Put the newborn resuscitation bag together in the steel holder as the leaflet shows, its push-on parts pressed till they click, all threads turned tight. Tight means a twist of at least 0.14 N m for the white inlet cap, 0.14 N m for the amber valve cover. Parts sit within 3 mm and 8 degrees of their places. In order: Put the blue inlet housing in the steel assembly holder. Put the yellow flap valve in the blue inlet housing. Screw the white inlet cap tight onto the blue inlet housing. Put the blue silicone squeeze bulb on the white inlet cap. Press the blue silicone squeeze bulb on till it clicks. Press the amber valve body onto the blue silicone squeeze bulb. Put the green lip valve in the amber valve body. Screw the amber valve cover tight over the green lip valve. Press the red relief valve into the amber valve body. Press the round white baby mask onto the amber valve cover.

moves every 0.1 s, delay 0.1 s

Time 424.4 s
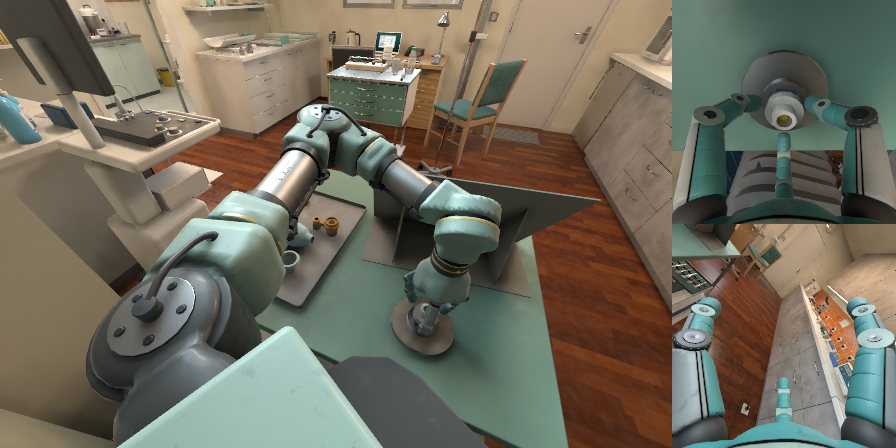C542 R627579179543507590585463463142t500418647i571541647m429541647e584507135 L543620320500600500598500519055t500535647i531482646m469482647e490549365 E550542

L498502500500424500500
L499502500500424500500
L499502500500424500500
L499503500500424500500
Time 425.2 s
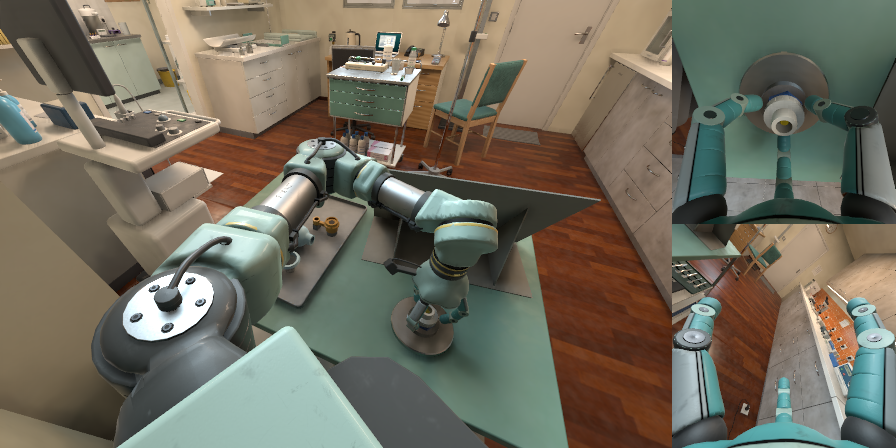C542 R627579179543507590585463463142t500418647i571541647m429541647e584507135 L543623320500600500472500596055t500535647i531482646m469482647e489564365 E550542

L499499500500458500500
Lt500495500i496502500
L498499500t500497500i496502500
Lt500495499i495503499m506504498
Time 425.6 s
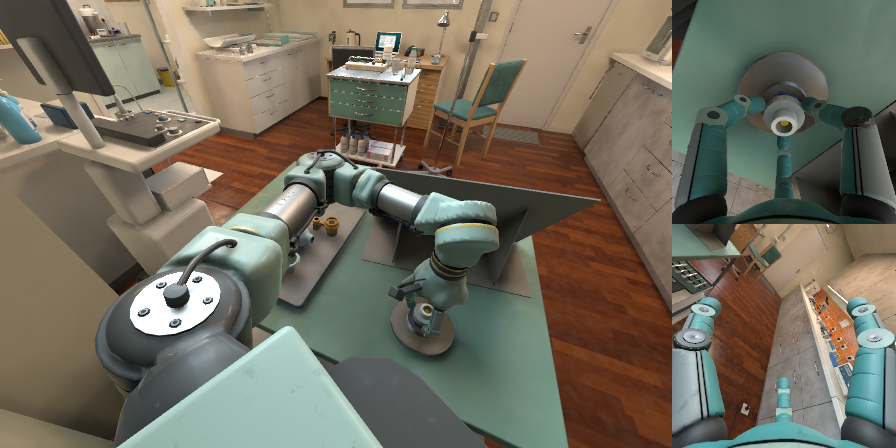C542 R627579179543507590585463463142t500418647i571541647m429541647e584507135 L543623320500600500425500566047t500531647i528484646m473484647e489569364 E550542

Lt500490497i489506496m512508495
Lt500488495i486508494m516510493
Lt500490496i489506495m513508494
L499499500500513500500t500492497i491505497m511507496
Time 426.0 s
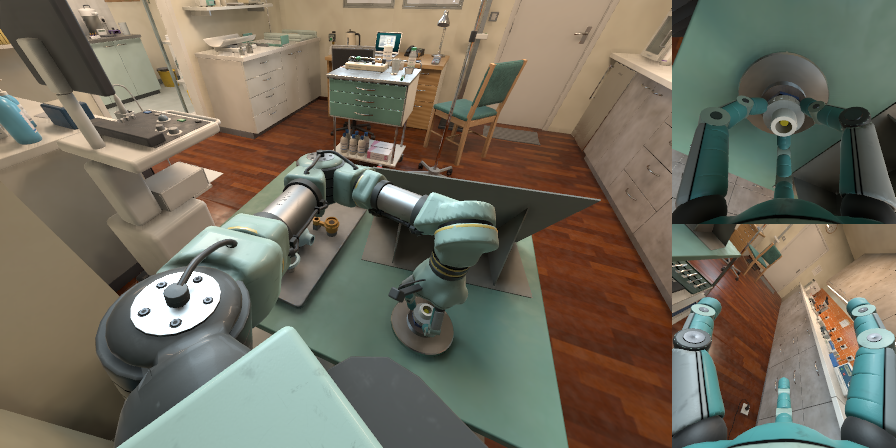C542 R627579179543507590585463463142t500418647i571541647m429541647e584507135 L542623320500600500424500565042t500529646i526485646m475485646e488570364 E550542

L499499500500534500500
L499499500500556500500t500491497i489507496m513508495
L498499500500569500500t500490497e503474502
L498499500500574500500
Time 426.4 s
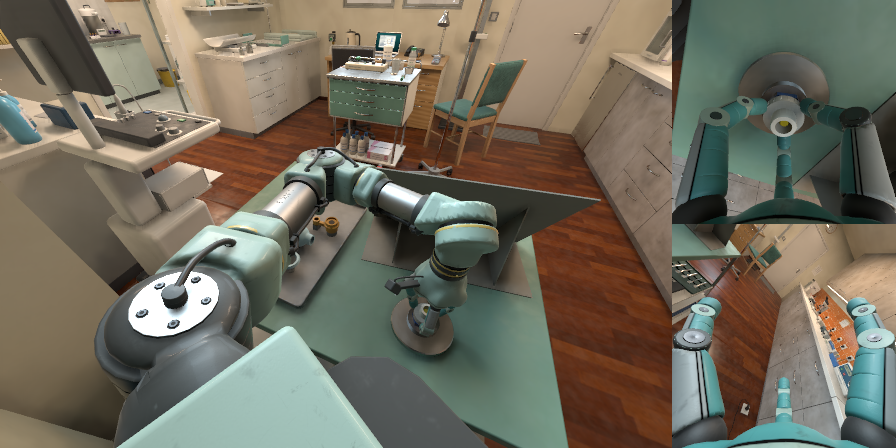C542 R627579179543507590585463463142t500418647i571541647m429541647e584507135 L543623320500600500445500583042t500529646i525485646m475485646e489567365 E550542

L498499500500575500500
L498499500500575500500
L498499500500575500500
L498499500500575500500
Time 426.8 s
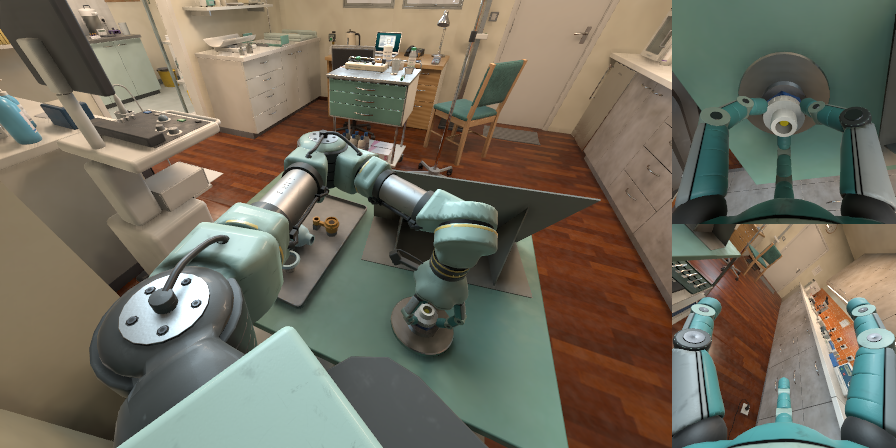C542 R627579179543507590585463463142t500418647i571541647m429541647e584507135 L543623320500600500523500597042t500529646i525485646m474485646e489559365 E550542

L498499500500575500500t500491497i491506497m513507496
L498499500500576500500
L498499500500576500500
L498499500500576500500m512506496
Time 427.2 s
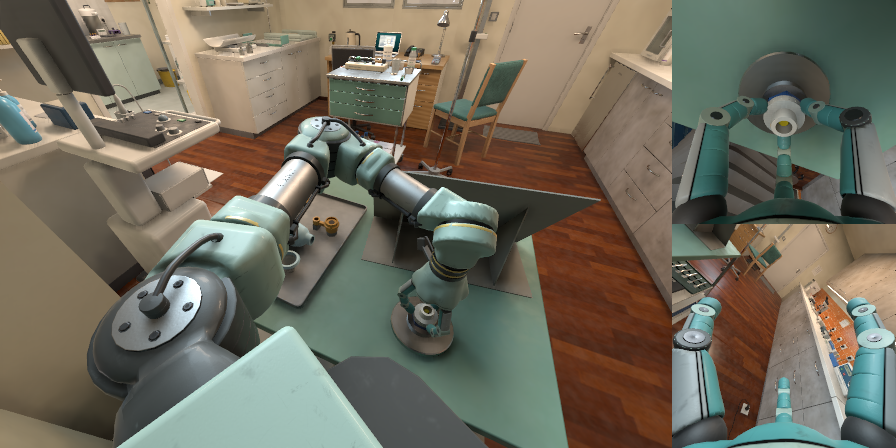C542 R627579179543507590585463463142t500418647i571541647m429541647e584507135 L543623320500600500587500549042t500529646i525485646m474485646e490553365 E550542

L498499500500575500500t500492497i492505497m511506496
L498499500500575500500i492504497
L499499500500575500500m510505496
L499499500500576500500m511506496
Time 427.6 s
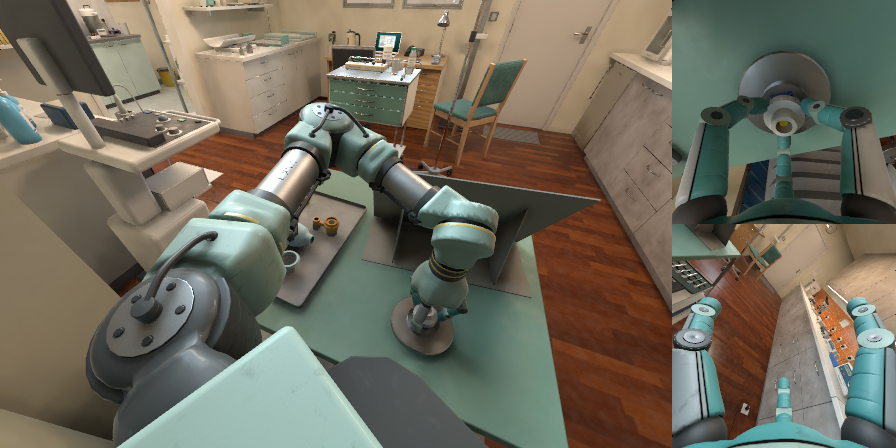C542 R627579179543507590585463463142t500418647i571541647m429541647e584507135 L542623320500600500595500469043t500530646i525486646m475486647e491547364 E550542

L499499500500576500500t500490497i490506496m512506495
L498499501500576500500i489507496m513507495
L498499501500575500500t500489496i488507495m514508494e507481494
L498499500500575500500m513508494
